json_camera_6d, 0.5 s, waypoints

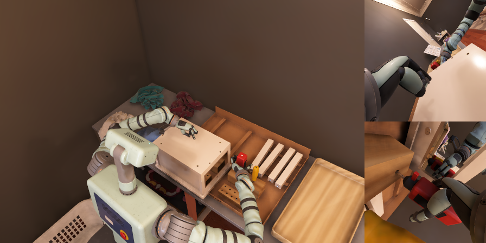R 321 210 1503, 62 -37 69, -78 -38 50, 72, tips 13 -3 104, 18 81 105, 3 81 105. L 59 83 1468, 52 72 45, -77 17 61, 0, tips 18 -37 67, 14 -40 105, 5 -37 62. Base. Camera 1373, -9 -72 -69
{"right": {"position": [0.321, 0.210, 1.503], "rotation": [-0.077, 0.849, 0.522, -0.782, -0.376, 0.496], "gripper": 0.072, "thumb": [0.013, -0.003, 0.104], "index": [0.018, 0.081, 0.105], "middle": [0.003, 0.081, 0.105]}, "left": {"position": [0.059, 0.083, 1.468], "rotation": [-0.363, 0.669, -0.648, -0.773, 0.172, 0.611], "gripper": 0.000, "thumb": [0.018, -0.037, 0.067], "index": [0.014, -0.040, 0.105], "middle": [0.005, -0.037, 0.062]}, "base": [0.000, 0.000, 0.000]}

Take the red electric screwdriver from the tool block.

{"right": {"position": [0.325, 0.208, 1.507], "rotation": [-0.079, 0.851, 0.519, -0.772, -0.382, 0.508], "gripper": 0.065, "thumb": [0.013, 0.003, 0.104], "index": [0.018, 0.075, 0.105], "middle": [0.003, 0.076, 0.105]}, "left": {"position": [0.059, 0.083, 1.468], "rotation": [-0.363, 0.669, -0.648, -0.772, 0.173, 0.611], "gripper": 0.000, "thumb": [0.018, -0.037, 0.067], "index": [0.014, -0.041, 0.105], "middle": [0.005, -0.037, 0.063]}, "base": [0.000, 0.000, 0.000]}
